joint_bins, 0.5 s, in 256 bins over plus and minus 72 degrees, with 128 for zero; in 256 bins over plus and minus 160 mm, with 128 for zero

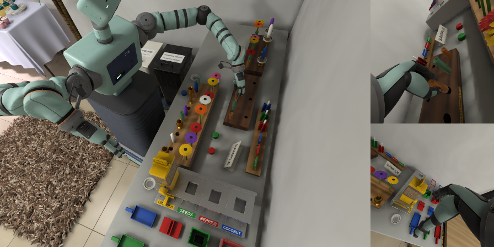R joints 44 126 -12 114 137 -75 52, 429 -366 392, -2 5 -100, 100 -2 -2, 81, tips 13 -10 103, 18 89 104, 3 90 105. L joints 77 70 -74 86 109 -47 2, 610 262 100, -1 -1 -100, -78 63 0, 13, tips 13 -27 104, 17 -52 105, 3 -51 105. Torso joints 192. Base. Camera 793 -448 898, -34 43 -84, 85 53 -7

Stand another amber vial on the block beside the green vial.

128 128 128 128 128 128 128 255 128 128 128 128 128 128 128 128 128 123 125 128 125 125 132 125 0 128 128 128 128 128 128 128 128 128 128 128 128 128
